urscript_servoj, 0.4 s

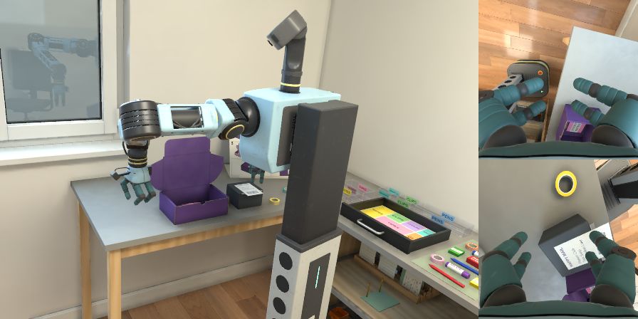R joints 59 62 -85 123 66 -79 -79, 364 -212 897, 0 1 -100, -78 63 1, 90, tips 18 -53 131, 19 54 131, -19 53 131, -19 -53 131. L joints 34 98 -60 127 80 -66 -146, 321 382 931, 0 0 -100, 100 1 0, 36, tips 19 26 110, 19 -26 110, -19 -26 110, -19 26 111. Torso joints 772. Base. Camera -811 1006 1542, 69 -65 -32, -66 -74 9
servoj([1.0333, 1.0884, -1.4768, 2.1513, 1.1526, -1.3813, -1.3741]) # right
rq_move(49) # right
set_thumb([0.018, -0.053, 0.131]) # right
set_index([0.019, 0.054, 0.131]) # right
set_middle([-0.019, 0.053, 0.131]) # right
set_ring([-0.019, -0.053, 0.131]) # right
servoj([0.5986, 1.7143, -1.0428, 2.2250, 1.3883, -1.1484, -2.5466]) # left
rq_move(173) # left
set_thumb([0.019, 0.026, 0.110]) # left
set_index([0.019, -0.026, 0.110]) # left
set_middle([-0.019, -0.026, 0.110]) # left
set_ring([-0.019, 0.026, 0.111]) # left
set_torso([0.772])
set_base([0.000, 0.000, 0.0000])

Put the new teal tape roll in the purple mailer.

servoj([0.9586, 1.4042, -1.5157, 2.0351, 1.2161, -1.1346, -2.1698]) # right
rq_move(50) # right
set_index([0.019, 0.053, 0.131]) # right
set_ring([-0.019, -0.054, 0.131]) # right
servoj([0.5989, 1.7119, -1.0419, 2.2241, 1.3868, -1.1513, -2.5454]) # left
set_thumb([0.019, 0.026, 0.111]) # left
set_index([0.019, -0.026, 0.111]) # left
set_ring([-0.019, 0.027, 0.111]) # left
set_base([0.000, 0.000, 0.0001])
